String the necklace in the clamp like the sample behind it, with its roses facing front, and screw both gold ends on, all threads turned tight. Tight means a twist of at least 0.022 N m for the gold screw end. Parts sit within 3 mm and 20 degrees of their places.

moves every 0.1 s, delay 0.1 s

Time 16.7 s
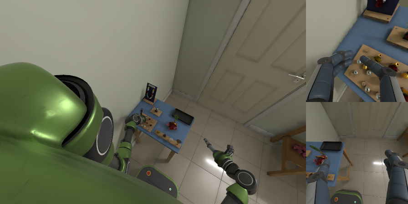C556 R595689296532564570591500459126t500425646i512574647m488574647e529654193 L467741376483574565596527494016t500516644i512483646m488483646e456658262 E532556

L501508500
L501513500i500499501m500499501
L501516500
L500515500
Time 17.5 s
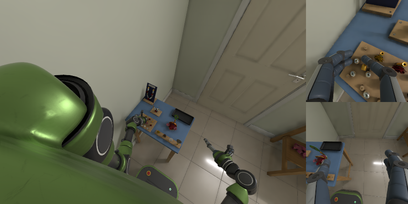C556 R595689296532564570591500459126t500425646i512574647m488574647e529654193 L468748376483574565596527494020t500519645i512482646m488482646e456658266 E532556

L500501499
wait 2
Lt500496500i500505500m500505500
hold
Li500505500m500505500
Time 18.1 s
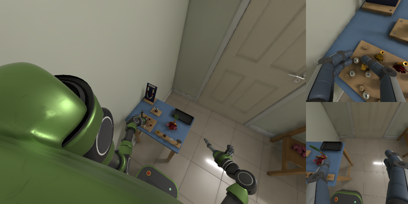C556 R595689296532564570591500459126t500425646i512574647m488574647e529654193 L468749376483574565596527494018t500518645i512483647m488483647e456658267 E532556

Lt500496500i500505500m500505500
Lt500496500i500505500m500501500
Li500505500
Lt500496500i500505500
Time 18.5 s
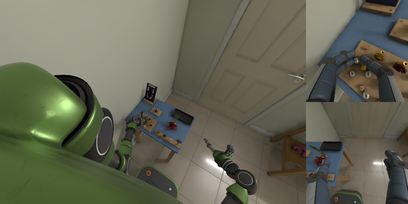C556 R595689296532564570591500459126t500425646i512574647m488574647e529654193 L468749376483574565596527494008t500513645i512489647m488487647e456658267 E532556

Lt500501500i500505500
Lt500499500i500501500m500503499
Li500500499
L500498500t500498499i500500499m500504499
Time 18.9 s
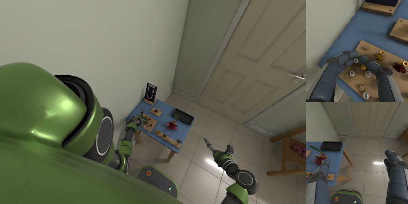C556 R595689296532564570591500459126t500425646i512574647m488574647e529654193 L468749376483574565596527494005t500512645i512494647m488486647e456658267 E532556

L500496500t500498499
L500492499
L500488499
L500484499
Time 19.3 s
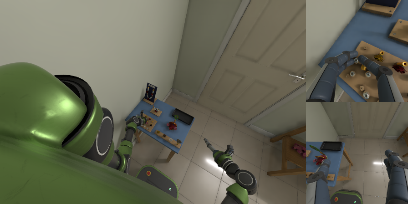C556 R595689296532564570591500459126t500425646i512574647m488574647e529654193 L468748376483574565596527494004t500511645i512494646m488487647e456658266 E532556

L500481499
L499483499
hold
hold
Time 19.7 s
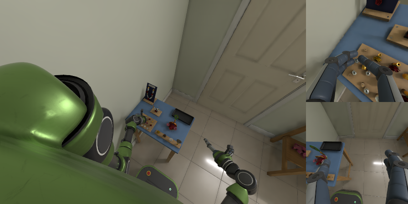C556 R595689296532564570591500459126t500425646i512574647m488574647e529654193 L468743376484574565596527494004t500511645i512494646m488487647e456658263 E532556

L500498499
hold
hold
L507493504500504500500
L514485509500509501500
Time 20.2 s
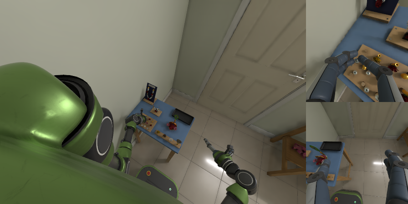C556 R595689296532564570591500459126t500425646i512574647m488574647e529654193 L468741376483574565596527494004t500511645i512494646m488487647e456658263 E532556

L523476516500515501500
L529470520500518501500
L534466523500521501500
L535464524500522501500
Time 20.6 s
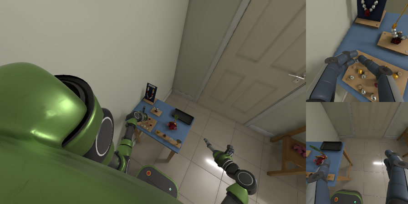C556 R595689296532564570591500459126t500425646i512574647m488574647e529654193 L474735380492574566594528481004t500511645i512494646m488487647e456658266 E532556

L536463525499522502500
L536463525499522502500
L536463524499522502500
L535465523500522501500
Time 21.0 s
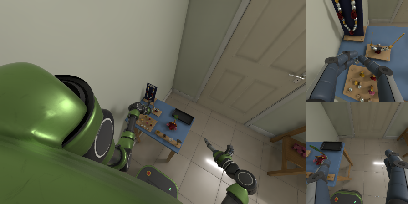C556 R595689296532564570591500459126t500425646i512574647m488574647e529654193 L486724388506575566586530459004t500511645i512494646m488487647e457658275 E532556

L530472520500518501500
L524481516500514500500
L516492510
L509500505500504500500
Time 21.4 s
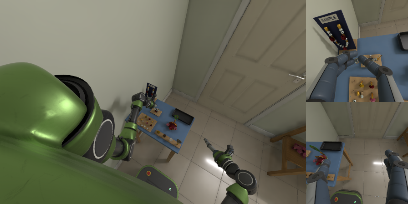C556 R595689296532564570591500459126t500425646i512574647m488574647e529654192 L497715395519575563575531441004t500511645i512494646m488487647e459657285 E532556

L503503501
hold
hold
hold
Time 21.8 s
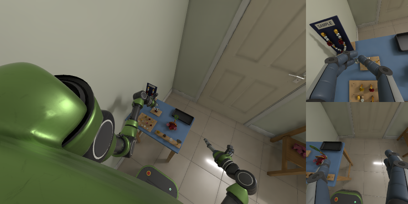C556 R595689296532564570591500459126t500425646i512574647m488574647e529654192 L499715397521575563573531438004t500511645i512494646m488487647e460657288 E532556

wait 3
L500502499
L499504499
L499505499
L499504499
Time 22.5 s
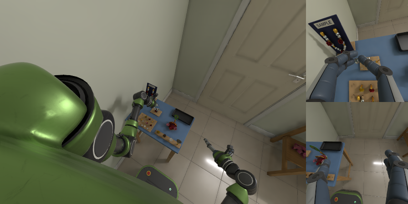C556 R595689296532564570591500459126t500425646i512574647m488574647e529654192 L499716397521575562573531438004t500511645i512494646m488487647e460657288 E532556

L500504499
L500503499
L500503499
L500502499
